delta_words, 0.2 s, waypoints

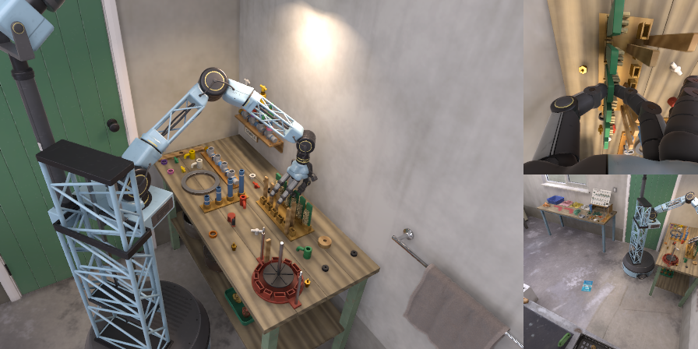R 219 1134 1400, -5 100 -3, -84 -6 -54, 4, tips 0 -16 175, 30 121 160, 0 11 178, -30 121 160. Base. Camera 1291, 3 59 80, 100 -5 0

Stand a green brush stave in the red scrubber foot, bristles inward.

R right 0 tipaway 0 close 4t500526486i500492507m500461474r500492506 B500500500
